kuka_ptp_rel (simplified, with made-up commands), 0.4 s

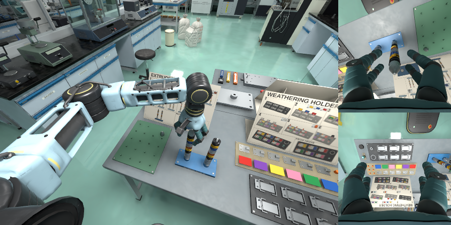R joints 17 112 2 107 -63 101 107, 359 -427 432, 0 0 -100, 0 100 0, 112, tips 19 -66 131, 19 66 131, -19 66 131, -19 -66 131. L joints 79 26 -80 99 81 -96 -37, 449 51 239, 0 0 -100, 32 95 0, 51, tips 19 34 131, 19 -34 131, -19 -33 131, -19 33 131. Torso joints 773. Base. Head 19 46. Camera 130 24 686, 66 23 -72, 32 -95 0

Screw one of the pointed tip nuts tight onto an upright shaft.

R: PTP_REL {A1 0.11, A2 -0.08, A3 -0.14, A4 0.12, A5 -0.08, A6 -0.05, A7 0.06}
L: PTP_REL {A1 -1.90, A2 -3.44, A3 2.36, A4 -2.98, A5 -2.15, A6 -1.69, A7 50.62}
L: GRIP(50.2)
